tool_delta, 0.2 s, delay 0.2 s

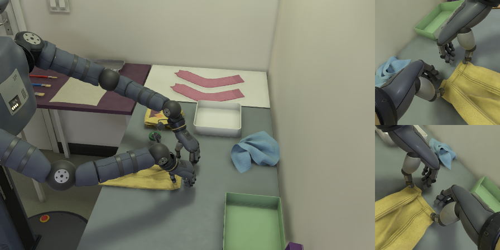R -21 1004 982, -14 98 15, 94 8 32, 26, tips 15 27 124, 21 67 125, 4 68 125, -12 68 122, -27 69 110. L -7 1004 1072, -17 98 -12, -84 -8 54, 26, tips 15 -26 124, 21 -67 126, 4 -67 125, -12 -68 122, -28 -70 109. Base. Camera 1042, 1 60 80, 100 -1 0

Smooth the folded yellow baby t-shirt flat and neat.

R496503519500500500501t500500500i500500500m500500500l500500500 L497499519500500500501t500499500i500500500m500500500r500500500l500500500
